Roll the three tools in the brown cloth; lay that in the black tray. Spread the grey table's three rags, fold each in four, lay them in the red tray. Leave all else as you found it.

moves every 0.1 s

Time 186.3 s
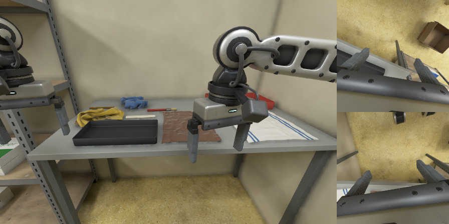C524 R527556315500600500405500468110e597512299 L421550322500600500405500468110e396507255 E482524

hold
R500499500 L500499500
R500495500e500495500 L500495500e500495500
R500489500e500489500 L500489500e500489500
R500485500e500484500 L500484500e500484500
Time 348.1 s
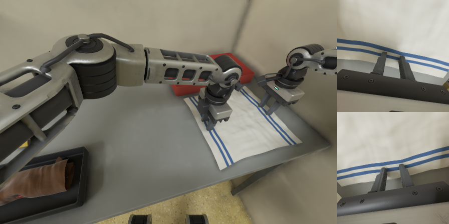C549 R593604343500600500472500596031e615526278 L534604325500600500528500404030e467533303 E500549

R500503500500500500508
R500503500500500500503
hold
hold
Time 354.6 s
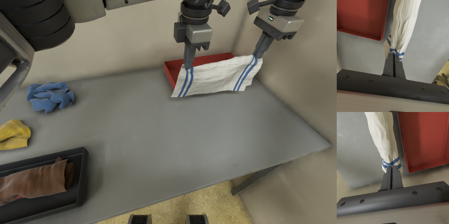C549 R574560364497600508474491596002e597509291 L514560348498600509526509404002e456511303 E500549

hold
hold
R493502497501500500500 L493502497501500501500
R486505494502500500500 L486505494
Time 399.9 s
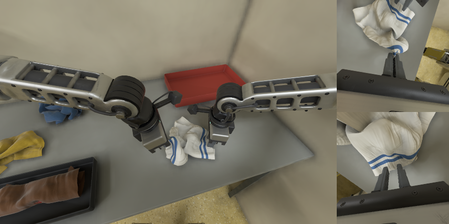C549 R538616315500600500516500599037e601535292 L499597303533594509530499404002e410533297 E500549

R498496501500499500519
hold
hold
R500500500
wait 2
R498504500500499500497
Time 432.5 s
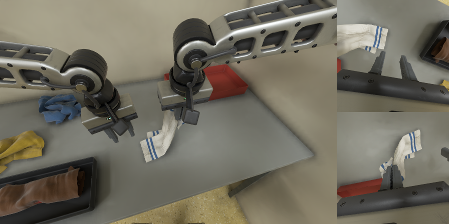C549 R507578315496598517403501474003e580510300 L468590305507600502409507458048e396520287 E500549

R497477508506500502500e502485495 L501491504500492498500
R498478508507500502500 L500492503500491498500
R498478507507500502500 L499493502500490496500
R498477507507500502500 L497495501500489495500
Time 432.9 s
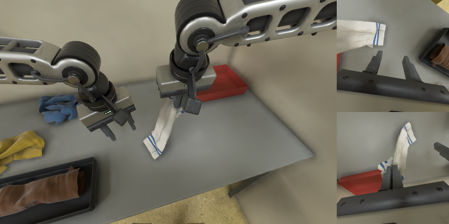C549 R506569318493596526403500474003e581505298 L468587306512599503417511446050e394519285 E500549

R499476508507500502500 L495495500500488495500
R500477508508500502500 L493495500499486494500
R499477508508500502500 L492496499499485493500
R499478508508500502500 L492497498499485492500
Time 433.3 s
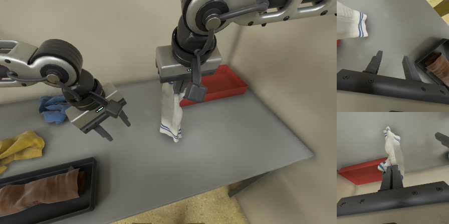C549 R506559322490592537403500474003e583501296 L465585305520598505431518430050e388521279 E500549

R500479508508500502500 L492497499499486492500e483502479
R500480507507500502500 L493497500498486492500
R499481506507500502500 L495498500498486492500
R499483506507500501500 L496499500497486492500
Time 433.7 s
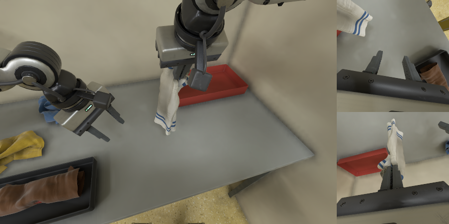C549 R506551324487588547403500474003e584497293 L462584305530595508450523417050e382522271 E500549

R499484505506500501500e501490494 L498500501497486491500
R499485504505500501500 L500500503497487491500
R499486503505500502500 L501501504497487490500
R499487504506500502500 L502502505497487490500
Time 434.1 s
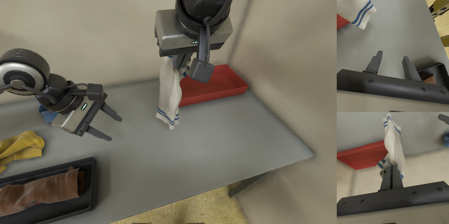C549 R505544326486583554403500474003e585494291 L462584307541590511471525408050e378525265 E500549

R499488504506500501500 L502503505496486489500
R499488503505500501500 L503504506495487489500
R499488503505500501500 L504504507495487489500
R499488503505500502500 L504504507495487489500
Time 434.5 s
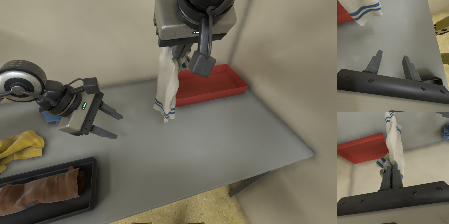C549 R505539328484578560403501474003e585492290 L464586309553584514493521402050e376528261 E500549

R499489503505500502500 L504504507495488488500
R499490503504500501500 L504504507495489488500
R499490503504500501500 L504504507495490489500
R500491503504500501500 L504504506495491490500
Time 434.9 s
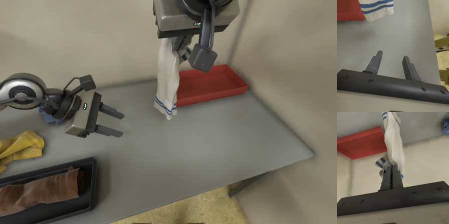C549 R505535329483574565403500474003e586491289 L465587312564575517512513402050e375530259 E500549

R500492502504500501500 L504503506495492491500
R500493502503500501500 L504503505495493492500
R499494502503500501500 L503502504495494493500
R499495501 L502502503496495494500
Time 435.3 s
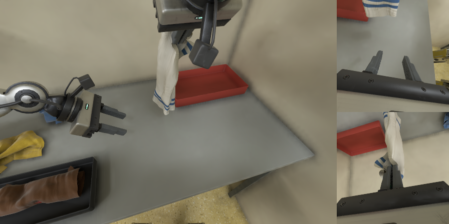C549 R504532330482571568403500474003e586490288 L467589314570569519523504403050e375532258 E500549

R499497500501500500500 L501501502
hold
hold
R501500500
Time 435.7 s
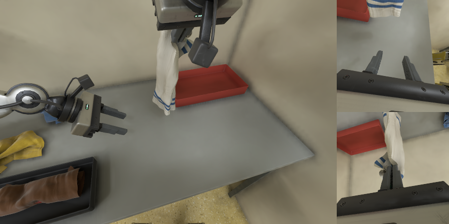C549 R504531330482571568403500474003e586490288 L467589315571567519524503403050e375533258 E500549

hold
hold
hold
hold
hold
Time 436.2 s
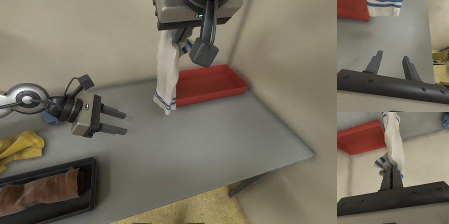C549 R504531330482571568403500474003e586490288 L467589315571568519524503403050e375532258 E500549

hold
hold
hold
hold
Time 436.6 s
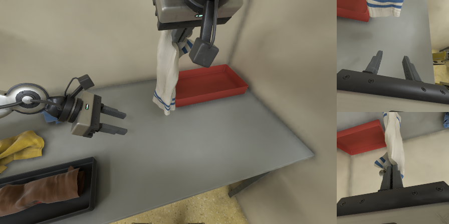C549 R504531330482571568403500474003e586490288 L467589315571568519524503403050e375532258 E500549

hold
hold
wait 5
L506502503501500495500
L512503506502500490500
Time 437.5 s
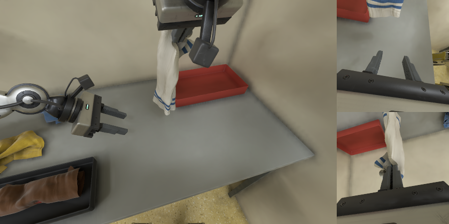C549 R504531330482571568403500474003e586490288 L468589315573565520524503403050e375533259 E500549

L516505508502499486500
L517505510503499484500
L518505510503499484500
L518505510503499484500
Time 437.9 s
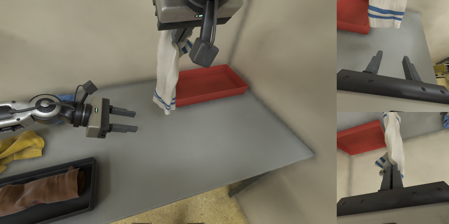C549 R504531330482571568403500474003e586490288 L475591319585547523525501403050e377541261 E500549

L516505509503499486500
L513504508503499488500
L508501505502500493500
hold
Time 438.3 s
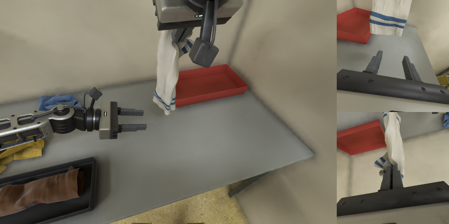C549 R504531330482571568403500474003e586490288 L481593322592532525526500404050e380552262 E500549

hold
hold
L501500498500496501500
L502498497499492502500
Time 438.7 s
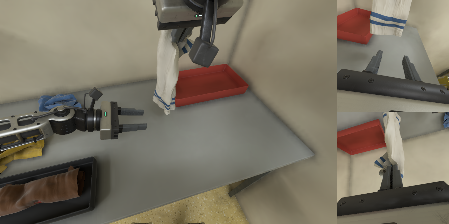C549 R504531330482571568403500474003e586490288 L481593322590532528530500405050e380551262 E500549

L504496496499490503500
L504495497500488503497
L505495496500486502500
L506494496500485501496
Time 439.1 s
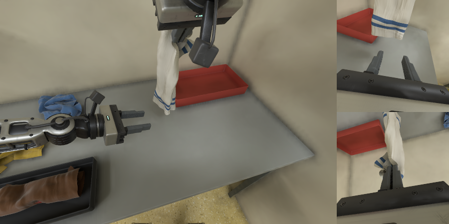C549 R504531330482571568403500474003e586490288 L483590320582536544547501412045e379544264 E500549

L506493496500485501500e505479517
L505495496500484501500e507490515
L504496495500484500500e508499513
L505495496501484499500e511504516
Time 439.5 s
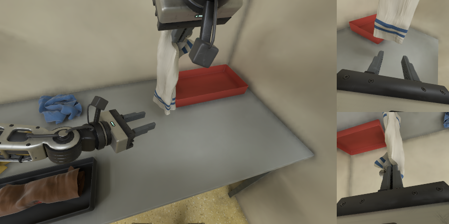C549 R504531330482571568403500474003e586490288 L485588318570536562566501425045e382538271 E500549

L506496497501485499500e513509517
L506495498500485499496
L507495499499486499500
L508495499498486499500
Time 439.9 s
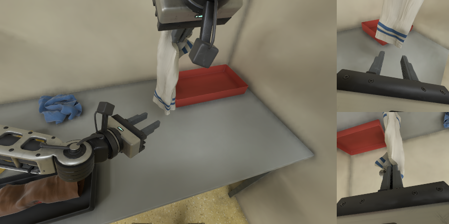C549 R504531330482571568403500474003e586490288 L488586317556535575580500440041e388542278 E500549

L509495499497485500500
L509495500497483501500
L510495500498482501500
L511495500498482501497
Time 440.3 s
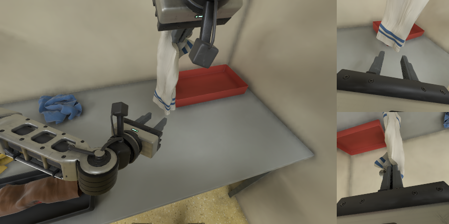C549 R504532330482571568403500474003e586490288 L492584317536539585592498461041e402549289 E500549

L511495501499483501500
L510495501500483501500
L509496501501484501500
L509496500501486501500
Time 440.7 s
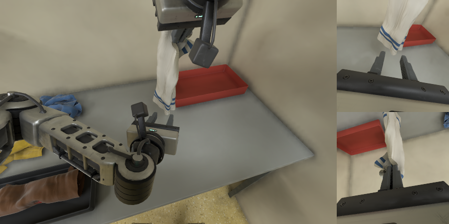C549 R504531330482571568403500474003e586490288 L497582317515539591599499484038e421558296 E500549

L508496500502488501500e531521500
L506497500502491501500e522528491
L503499500501494500500e511522491
hold
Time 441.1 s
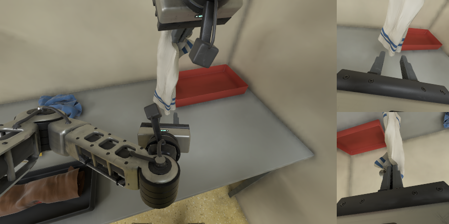C549 R504531330482571568403500474003e586490288 L499581317504538592600500496038e430567295 E500549

hold
hold
L500502506
L499505512500500500497
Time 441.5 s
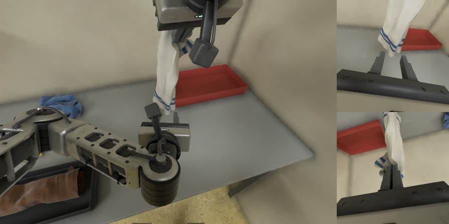C549 R504531330482571568403500474003e586490288 L499582319504538593600500496036e430567295 E500549

L499506516
L500506516
L500506514
L500505511
